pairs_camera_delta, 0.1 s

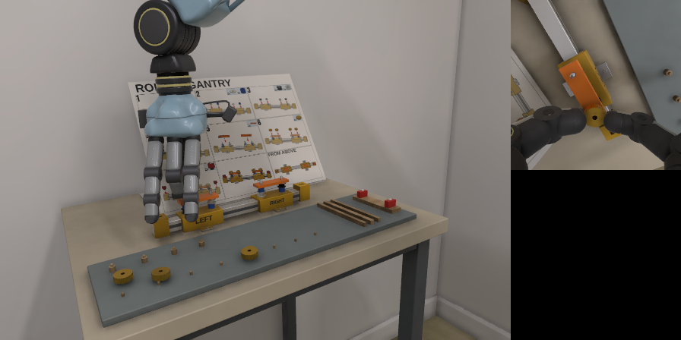R -127 41 665, 5 97 25, -1 25 -97, 17, tips 0 -22 158, 30 108 170, 0 18 160, -30 108 170. Camera 272, -5 -97 -26

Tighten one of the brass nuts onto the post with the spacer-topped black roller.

position x=-1 y=+0 z=+0 rotation rx=+1.0 ry=+22.1 rz=+5.9 grip=-15 thumb thumb_x=+0 thumb_y=+5 thumb_z=-3 index index_x=+0 index_y=-8 index_z=+5 middle middle_x=+0 middle_y=-8 middle_z=-4 ring ring_x=+0 ring_y=-8 ring_z=+5
